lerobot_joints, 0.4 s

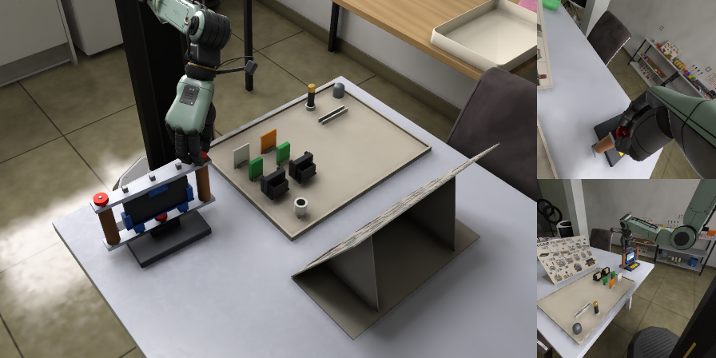R joints -27 4 99 -29 -79 52, 560 151 954, 0 0 -100, 90 -43 0, 19, tips 21 34 148, 31 73 150, 7 71 149, -14 50 69. Torso joints 837. Base. Camera 1455 265 1778, -70 3 -71, 4 100 1
{"j1.pos": -27.3, "j2.pos": 3.6, "j3.pos": 98.5, "j4.pos": -29.3, "j5.pos": -78.9, "j6.pos": 52.4, "grip.pos": 16, "thumb_x.pos": 21.5, "thumb_y.pos": 34.3, "thumb_z.pos": 148.2, "index_x.pos": 30.9, "index_y.pos": 73.4, "index_z.pos": 150.4, "middle_x.pos": 7.4, "middle_y.pos": 71.4, "middle_z.pos": 148.7, "ring_x.pos": -13.6, "ring_y.pos": 50.1, "ring_z.pos": 69.4, "t1.pos": 837.5, "forward.pos": 0.0, "left.pos": 0.0, "turn_left.pos": 0.0}

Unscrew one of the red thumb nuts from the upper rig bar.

{"j1.pos": -19.3, "j2.pos": 0.0, "j3.pos": 102.8, "j4.pos": -10.5, "j5.pos": -67.2, "j6.pos": 17.7, "grip.pos": 1, "thumb_x.pos": 19.1, "thumb_y.pos": 55.8, "thumb_z.pos": 141.1, "index_x.pos": 28.5, "index_y.pos": 57.3, "index_z.pos": 144.4, "middle_x.pos": 7.4, "middle_y.pos": 63.3, "middle_z.pos": 145.7, "ring_x.pos": -13.6, "ring_y.pos": 51.1, "ring_z.pos": 67.4, "t1.pos": 837.5, "forward.pos": 0.0, "left.pos": 0.0, "turn_left.pos": 0.0}
